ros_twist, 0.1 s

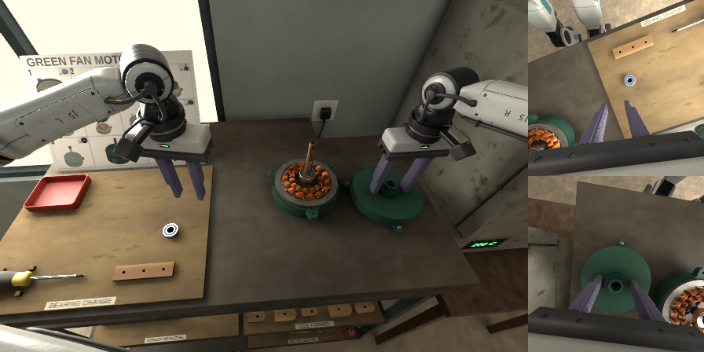R 585 -204 58, 0 0 -100, -29 96 0, 66. L 432 240 112, 0 0 -100, -8 100 0, 40. Base. Head 12 49. Camera 146 16 534, 64 14 -75, 21 -98 0

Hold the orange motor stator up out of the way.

right_twist: {linear: {x: 0.002, y: 0.001, z: 0.036}, angular: {x: 0.00, y: 0.00, z: 0.00}}
right_gripper: {position: 0.066}
left_twist: {linear: {x: 0.000, y: 0.000, z: 0.000}, angular: {x: 0.00, y: 0.00, z: 0.00}}
left_gripper: {position: 0.040}
cmd_vel: {linear: {x: 0.000, y: 0.000}, angular: {z: 0.00}}
head: {pan: 0.00, tilt: 0.00}
